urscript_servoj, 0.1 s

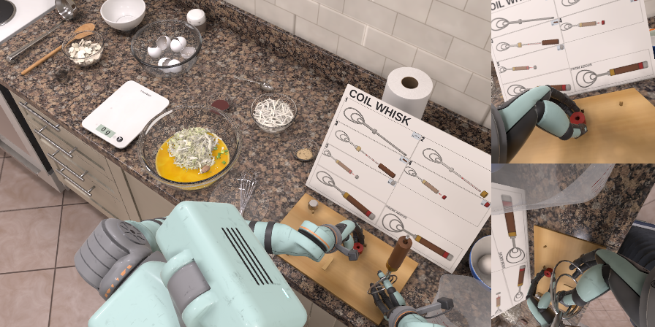R joints 57 71 -91 127 26 -26 -121, 396 -123 91, 56 82 -9, -5 -8 -100, 42, tips 14 13 105, 19 72 106, 4 64 107. L joints 35 16 -53 96 25 -82 119, 475 -33 28, 15 -48 -87, -95 -30 0, 22, tips 13 -22 105, 18 -56 106, 3 -56 106. Torso joints 370. Base. Camera -136 -192 1197, 45 37 -81, 61 -79 -2
servoj([0.9921, 1.2374, -1.5858, 2.2125, 0.4489, -0.4525, -2.1108]) # right
rq_move(123) # right
set_thumb([0.014, 0.013, 0.105]) # right
set_index([0.019, 0.072, 0.106]) # right
set_middle([0.004, 0.064, 0.107]) # right
servoj([0.6111, 0.2827, -0.9193, 1.6758, 0.4406, -1.4325, 2.0702]) # left
rq_move(186) # left
set_thumb([0.013, -0.022, 0.105]) # left
set_index([0.018, -0.056, 0.106]) # left
set_middle([0.003, -0.056, 0.106]) # left
set_torso([0.370])
set_base([0.000, 0.000, 0.0000])

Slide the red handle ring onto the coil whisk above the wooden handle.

servoj([0.9937, 1.2380, -1.5867, 2.2132, 0.4506, -0.4530, -2.1111]) # right
rq_move(171) # right
set_thumb([0.015, 0.031, 0.103]) # right
set_index([0.018, 0.061, 0.106]) # right
set_middle([0.004, 0.055, 0.105]) # right
servoj([0.6107, 0.2821, -0.9197, 1.6745, 0.4408, -1.4314, 2.0703]) # left
rq_move(237) # left
set_thumb([0.014, -0.035, 0.101]) # left
set_index([0.018, -0.049, 0.103]) # left
set_middle([0.003, -0.055, 0.104]) # left
set_base([0.000, 0.000, -0.0002])
